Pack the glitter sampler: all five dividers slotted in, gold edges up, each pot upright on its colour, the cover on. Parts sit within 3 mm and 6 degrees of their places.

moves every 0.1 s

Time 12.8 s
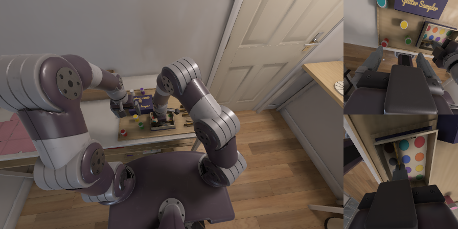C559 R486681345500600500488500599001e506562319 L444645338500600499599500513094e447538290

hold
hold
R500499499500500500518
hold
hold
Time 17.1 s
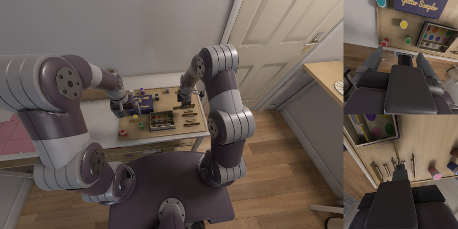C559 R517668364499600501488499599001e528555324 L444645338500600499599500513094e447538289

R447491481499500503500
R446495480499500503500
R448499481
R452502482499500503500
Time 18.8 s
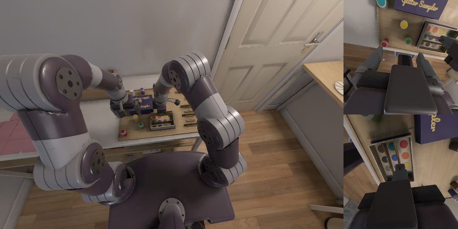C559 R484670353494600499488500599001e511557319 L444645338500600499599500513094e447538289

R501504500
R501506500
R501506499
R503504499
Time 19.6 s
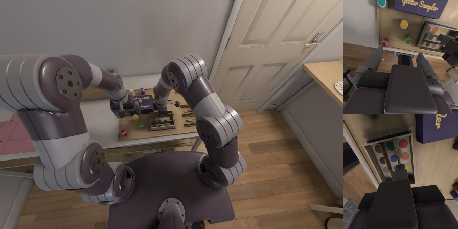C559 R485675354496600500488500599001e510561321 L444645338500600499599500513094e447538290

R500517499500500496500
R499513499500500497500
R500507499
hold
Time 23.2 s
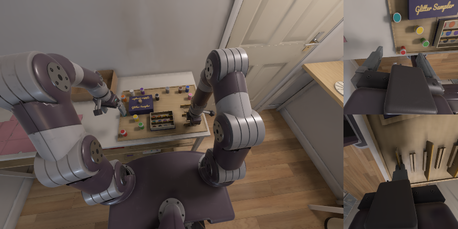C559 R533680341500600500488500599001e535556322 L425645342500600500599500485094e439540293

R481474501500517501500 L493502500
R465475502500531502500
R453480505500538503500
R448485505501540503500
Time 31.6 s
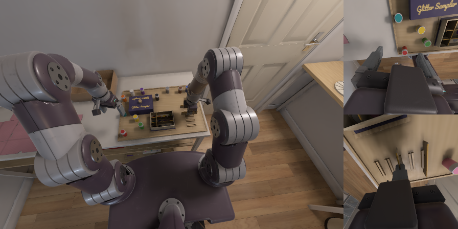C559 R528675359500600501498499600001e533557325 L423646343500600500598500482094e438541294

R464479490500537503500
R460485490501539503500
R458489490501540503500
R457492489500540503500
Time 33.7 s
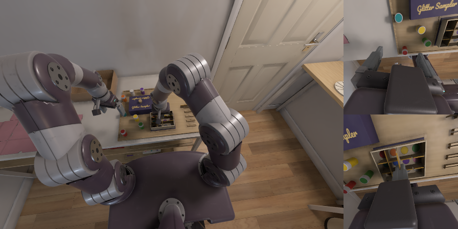C559 R486671349499600509599500512001e510556314 L423646343500600500598500482094e439541294

R501506499
R501504497
R501502495
R501504497498500500500
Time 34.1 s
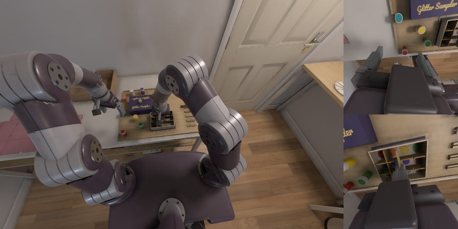C559 R486673348499600509599500512001e509557314 L423646343500600500598500482094e439541294

R501509499495500500500
R501514500494500499500
R501516500495500499500
R501513500497500500500
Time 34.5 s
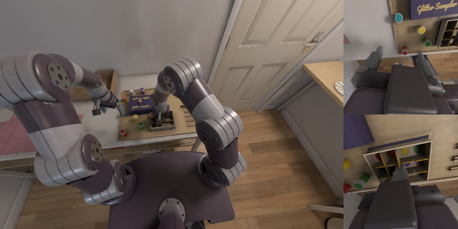C559 R486679348500600501599500512001e508562318 L423646343500600500598500482094e439541294

R501508500
hold
hold
hold
R501499499
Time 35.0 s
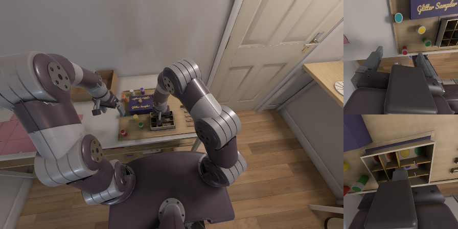C559 R486680349500600500599500512001e507563320 L423646343500600500598500482094e439541294

hold
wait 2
R501499500500500500518
hold
hold
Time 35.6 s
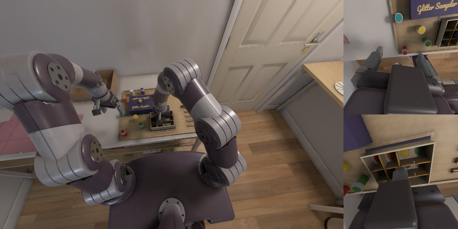C559 R486680349500600500599500512001e507563320 L423646343500600500598500482094e439541294

hold
hold
hold
hold
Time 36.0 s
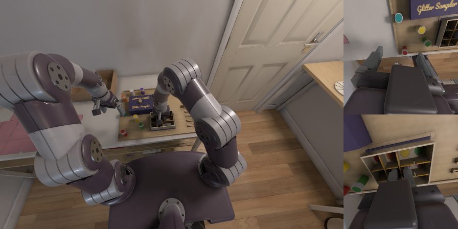C559 R486680349500600500599500512019e507563320 L423646343500600500598500482094e439541294

R500492499
R501482499500499500500
R509477504500489500500
R520478511500477500500
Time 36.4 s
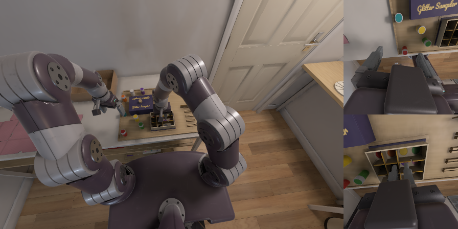C559 R488673350500600500597500523019e510559318 L423646343500600500598500482094e439541294

R530483519500468500500
R537489524500463499500
R541493527501461499500
R542495527501461499500
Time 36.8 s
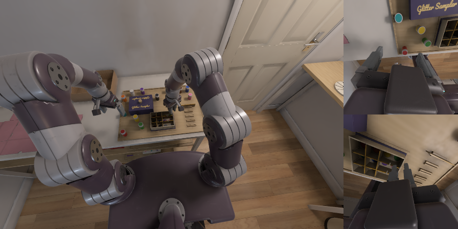C559 R504669361499600500571501570019e520556321 L423646343500600500598500482094e438541294

R543497527501461499500
R543499527501460499500
R542500527501460499500
R539502525501461499500
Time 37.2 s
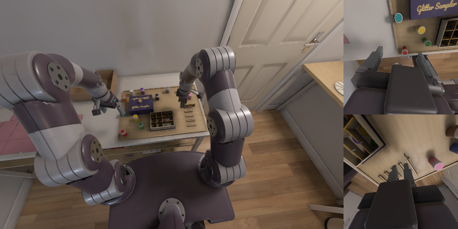C559 R519668371499600500528500596019e530558327 L423646343500600500598500482094e438541294

R532505520501466499500
R523508514501474499500
R513511508501485499500
R505512503501494499500
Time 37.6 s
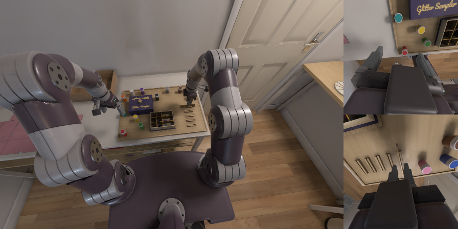C559 R529673378499600500488500599019e535562332 L423646342500600500598500482094e438541294

R501508500
hold
hold
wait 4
R499499499
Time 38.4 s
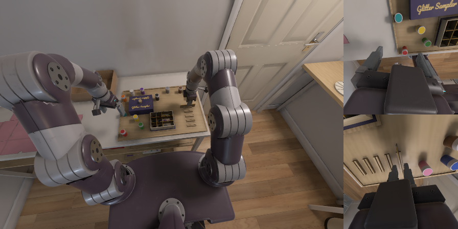C559 R529674378500600501488499599019e535564332 L423646342500600500598500482094e438541294

hold
hold
hold
R498506499499500500500
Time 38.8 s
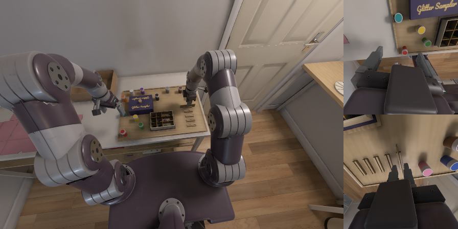C559 R529674378500600500488500599019e535564332 L423646343500600500598500482094e438541294

R497512498
R497515498
R499515499
R500511500
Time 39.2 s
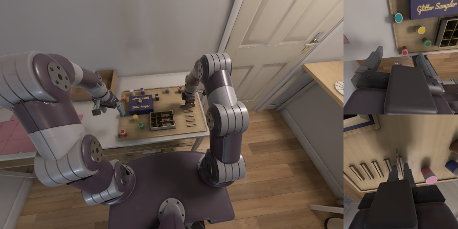C559 R528681377500600499488501599019e534568335 L423646342500600500598500482094e438541294

R501506500500500500481
hold
hold
hold
R500497499
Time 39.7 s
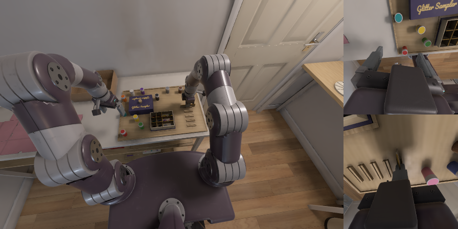C559 R528682377500600499488501599001e534569336 L423646343500600500598500482094e438541294

R500489499501501500500
R498479497501504500500
R489474490500517501500
R479474482500530502500
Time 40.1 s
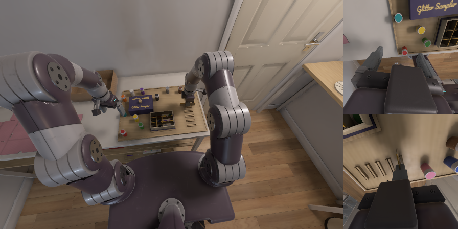C559 R526675376500600500499500600001e533564332 L423646342500600500598500482094e438541293

R473480477500537502500
R470485475500539503500
R468489474500540503500
R468492473501540503500
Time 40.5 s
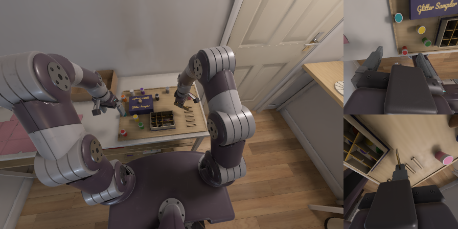C559 R515669368497600502546500589001e527556323 L423646343500600500598500482094e438541294

R469494473501539502500
R469495473501539502500
R471498474501539502500
R474500477501536502500
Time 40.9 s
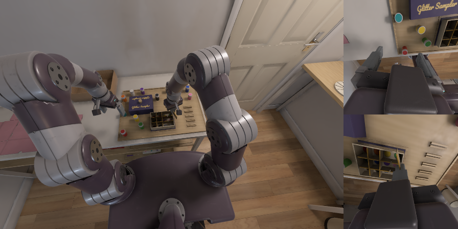C559 R501666356498600507591499542001e520552316 L423646343500600500598500482094e439541294

R481502483501529501500
R488504489500520501500
R495506494500510501500
R499506497
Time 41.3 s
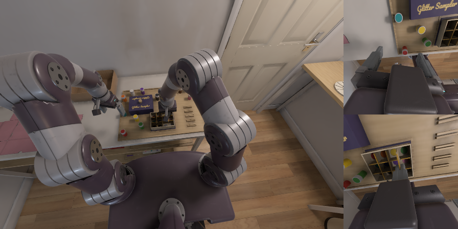C559 R495668351499600509599500512001e516553313 L423646343500600500598500482094e439541294

R500504498
R500503499
hold
hold
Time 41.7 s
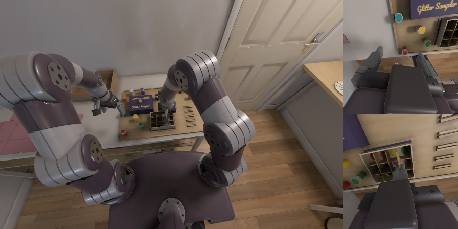C559 R494670350499600509599500512001e515554314 L423646343500600500598500482094e439541294

R501500499
hold
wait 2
R501501500
R501504500
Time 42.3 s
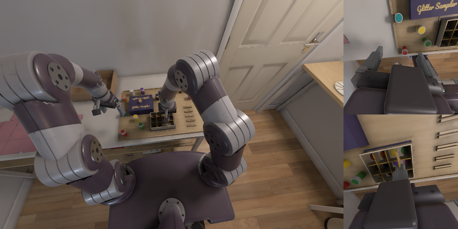C559 R495670351499600509599500512001e515554314 L423646343500600500598500482094e439541294

R501506500
R501505499
R501503497
R501502495
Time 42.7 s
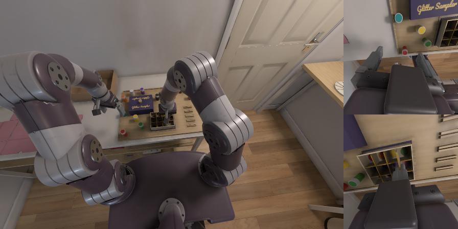C559 R495673350499600508599500512001e515555315 L423646343500600500598500482094e439541294

R501505497498499500500
R501510499495499500500
R501515500494500499500
R501516500494500499500
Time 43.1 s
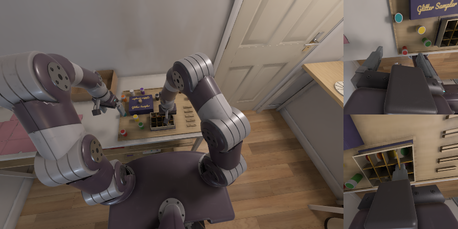C559 R495677350500600503599500513001e513559319 L423646343500600500598500482094e438541294

R500513500
R501508500
R501503499
hold
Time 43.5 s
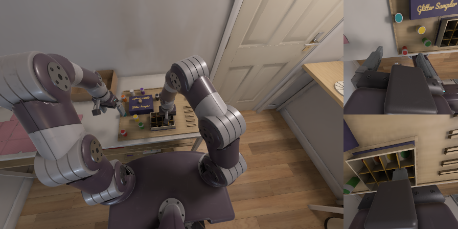C559 R495680350500600500599500513001e512562321 L423646343500600500598500482094e439541294

hold
R501500499500500500518
hold
hold
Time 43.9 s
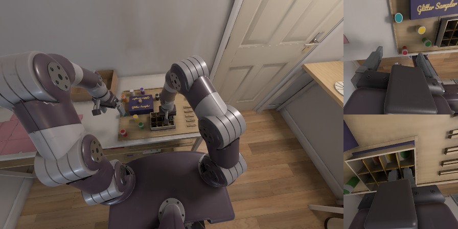C559 R495681350500600500599500513019e512562321 L423646343500600500598500482094e439541294

hold
R500498500
R500489500
R502478501
R511473510
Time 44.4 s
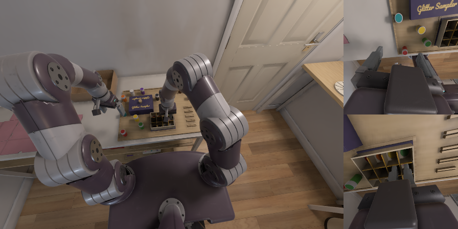C559 R495675351500600500599500513019e514559320 L423646343500600500598500482094e439541294

R520474522501500500525
R529480532
R534486539
R536491542501501500500
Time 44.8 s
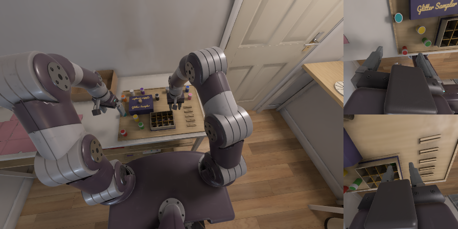C559 R506668363500600500599500513044e522556322 L423646343500600500598500482094e438541294

R537493542
R537495541
R537497541
R536499542502500499500
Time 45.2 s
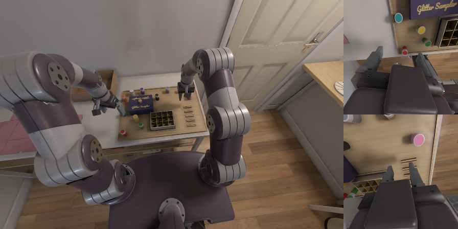C559 R523666383499600501599501512044e531561331 L423646343500600500598500482094e438541294

R535501540
R529503533
R521506524
R512509513
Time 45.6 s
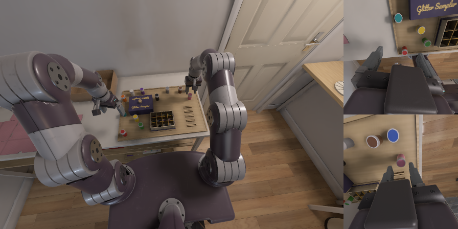C559 R533667395499600502599500512044e537569338 L423646342500600500598500482094e438541293

R504511504
R500507500
hold
hold
hold
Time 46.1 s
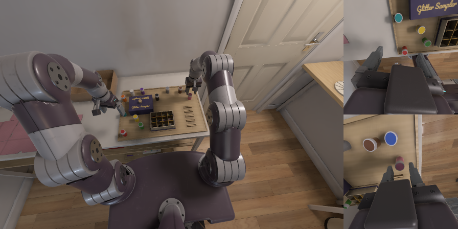C559 R534670397500600502599500512044e538572339 L423646342500600500598500482094e438541293

R498507499
R496515499
R497514499
R500508499501500501500
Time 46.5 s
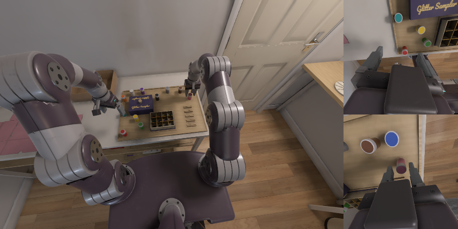C559 R533675397500600502599500512044e537575341 L423646342500600500598500482094e438541293

R501503499
hold
hold
R500499499500500500479
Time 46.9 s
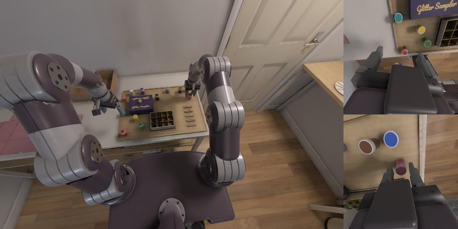C559 R533676397499600503599501512044e538575341 L423646342500600500598500482094e438541293

hold
hold
hold
R500498499
R499489497
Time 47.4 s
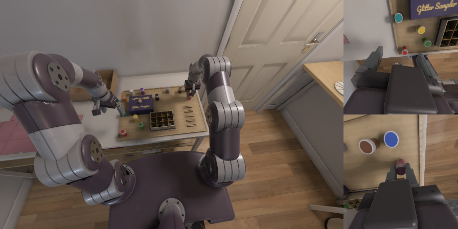C559 R533675396499600503599501512027e538575341 L423646342500600500598500482094e438541293

R496479494
R487473482
R478472469
R472476460
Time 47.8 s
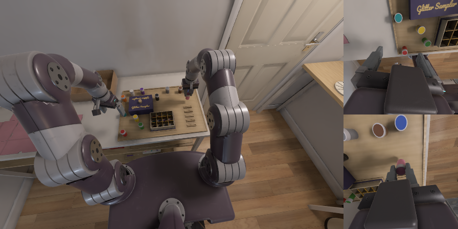C559 R526665388499600504599500512027e535565334 L423646342500600500598500482094e438541293

R470481457
R469486456
R468489456
R468491455499500500500
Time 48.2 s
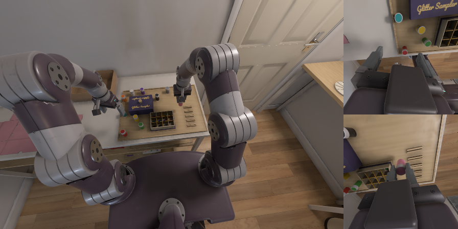C559 R513659370500600504599500512027e528553322 L423646343500600500598500482094e438541294

R468493455
R469496457
R473499461
R481506473
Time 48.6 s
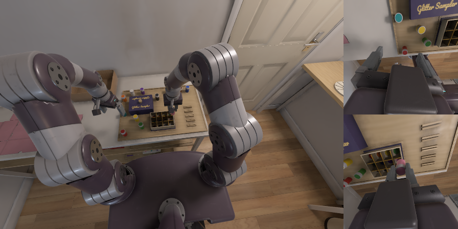C559 R501658353500600504599499512027e523548311 L423646343500600500598500482094e439541294

R490513485
R496516493
R499514498
R500508499
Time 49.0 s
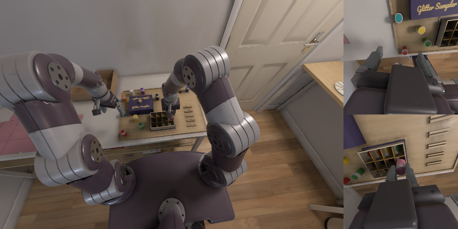C559 R499665350500600503599500512027e520551312 L423646343500600500598500482094e438541294

hold
R501499499
hold
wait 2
R500501499500500501500
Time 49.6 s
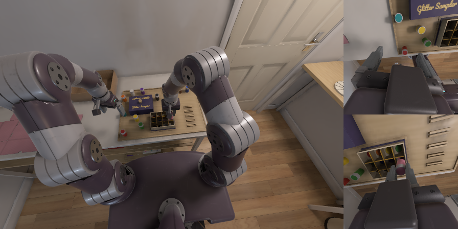C559 R499665351500600503599500512027e519551313 L423646343500600500598500482094e438541294

R500505499
R501517500
R501526500
R501522500
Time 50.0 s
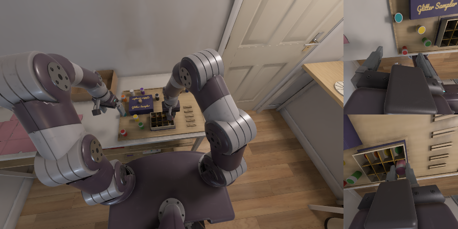C559 R499671351499600503599501512027e518555317 L423646343500600500598500482094e438541294

R501511499
hold
R500501498
hold
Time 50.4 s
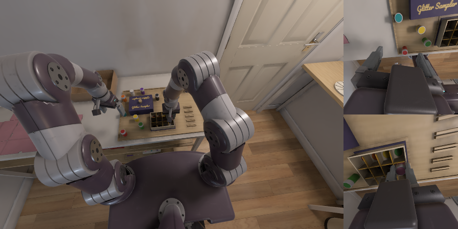C559 R499674351499600503599501512027e517557318 L423646343500600500598500482094e438541294

hold
R500499500500500500500
hold
hold
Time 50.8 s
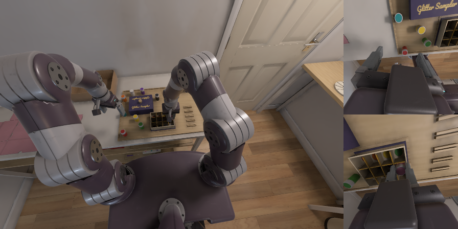C559 R499674351499600503599501512027e517557318 L423646343500600500598500482094e439541294

hold
R501499499500500500517 L500500507500497500460
R501498499 L498503516500492500460
R501490499 L497514527501488500460
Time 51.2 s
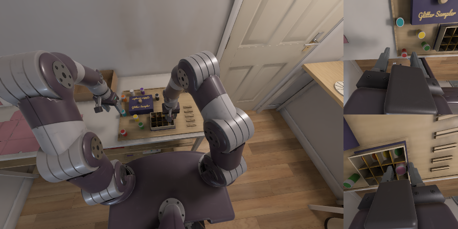C559 R499674351499600503599501512044e517557318 L422647348500600499600500490051e438542297

R502480499500499501500 L496526534501486500486
R511468500500498501500 L496535533501486500500
R522460502499496500500 L497539527501488500500
R534462503499494499500 L499535517501492500500
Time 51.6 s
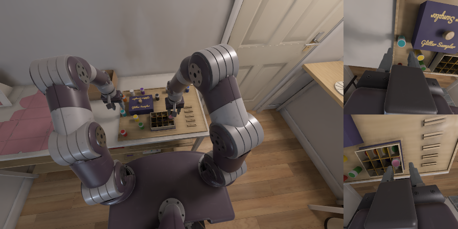C559 R505660351498600503599502516044e523549312 L421663360500600499600500509044e435554311

R543468505499493499500 L500528508501495500500
R548474506499492499500 L500520503
R550478506499492499500 L500513500
R551482506499492498500 L500507499
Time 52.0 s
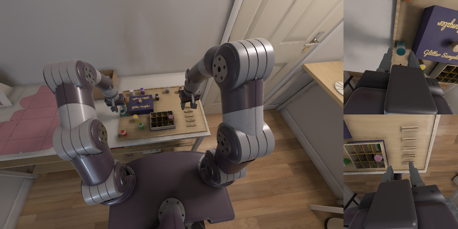C559 R522650354498600502597502526044e535542306 L420670362500600500599500512044e433561317

R551484507499492498500
R550488507499492498500
R546492506500492498500
R534497504500494498500
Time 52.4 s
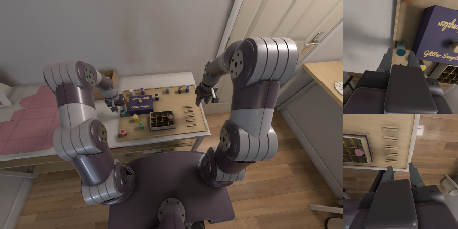C559 R542645357499600500593501537044e543541305 L420671362500600500599500512044e433561317

R520500502500496498500
R509501500 L500499499
hold
hold
R500499499500500500500
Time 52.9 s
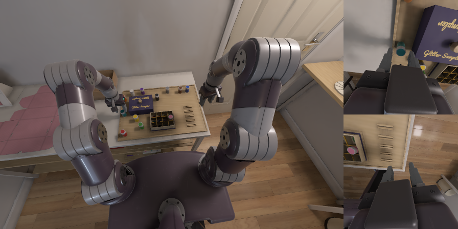C559 R548646357500600500591500541044e545541306 L420671362500600500599500512044e433561317

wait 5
L499499499
hold
hold
hold
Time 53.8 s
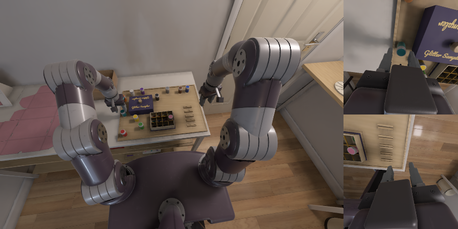C559 R548646357500600500591500541044e545541306 L420671362500600500599500512044e433561317

L501507500
L501514500
L500513500
L500508500
